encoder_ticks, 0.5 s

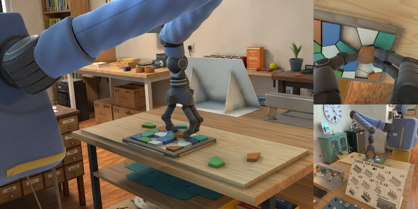R joints 120 39 -126 128 -65 9 -109, 600 -206 894, 0 -2 -100, 22 -98 2, 39, tips 0 -32 159, 15 30 160, -15 30 160. Torso joints 617. Camera -273 -1322 1341, 55 80 -23, 81 -58 -6
3418,2494,615,3508,1308,2146,808,39,0,-32,159,15,30,160,-15,30,160,617

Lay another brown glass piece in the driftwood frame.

3416,2492,606,3508,1318,2139,816,24,0,-25,156,15,25,158,-15,24,158,618
